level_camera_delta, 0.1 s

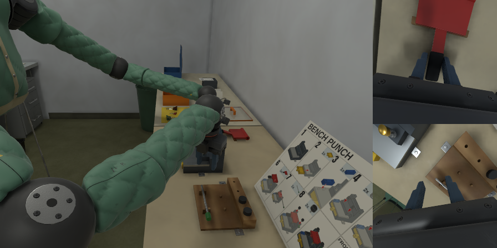R 83 455 701, 5 98 17, 86 5 -51, 44. L 188 544 1134, 37 93 3, 8 0 -100, 32. Base. Camera 1349, 1 41 91, 100 -3 0

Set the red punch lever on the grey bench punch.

R501507459506482497500 L500499500501500499469 B500500500
